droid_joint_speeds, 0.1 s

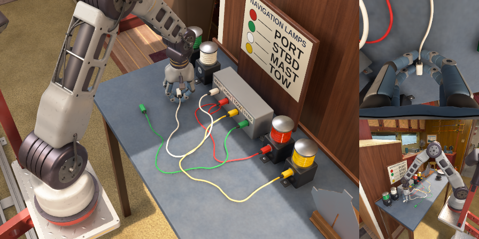R joints -23 32 113 3 34 -138, 759 210 17, 1 4 -100, -93 36 0, 2, tips 18 -8 146, 18 11 146, -18 16 147, -18 -16 147. Torso joints 391. Base. Camera 238 -765 1100, 32 60 -74, 87 -48 -2

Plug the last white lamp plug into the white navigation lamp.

[0.00, 0.00, 0.00, 0.00, 0.00, 0.00, 1.00, 0.000, 0.015, 0.001, 0.000, -0.012, 0.002, 0.000, 0.000, 0.000, 0.000, 0.000, 0.000, 0.000, 0.000, 0.000, 0.00]
